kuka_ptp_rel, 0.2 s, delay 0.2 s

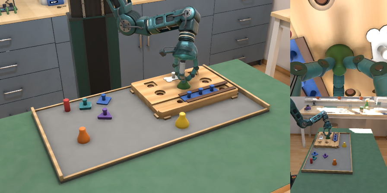R joints -48 18 91 -41 -101 -106, 403 256 79, 1 0 -100, -80 60 0, 16, tips 0 -15 152, 15 9 152, -14 8 152. Torso joints 757. Base. Camera 1495 -284 699, -82 28 -50, 33 94 -2

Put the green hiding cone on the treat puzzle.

GRIP(24.0)
SET_thumb({thumb_x 0.0, thumb_y -3.9, thumb_z 0.4})
SET_index({index_x 3.1, index_y 2.4, index_z 0.4})
SET_middle({middle_x -3.3, middle_y 2.5, middle_z 0.5})
